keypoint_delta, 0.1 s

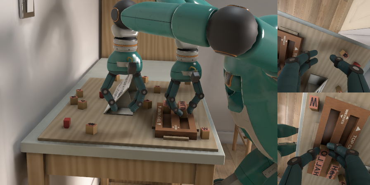R 143 330 981, 2 100 3, -97 3 -26, 18, tips 0 -17 145, 12 16 146, -12 19 147. L -30 294 889, 0 100 0, -97 0 -23, 31, tips 0 25 146, 12 -24 147, -12 -23 146. Base. Camera 382, 1 28 96, 100 -3 0

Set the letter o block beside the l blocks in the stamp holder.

R508503503474501496503499503t500502500i500501500m500497499 L499500500505500502496500499t500500500i500500500m500501500 B500500500
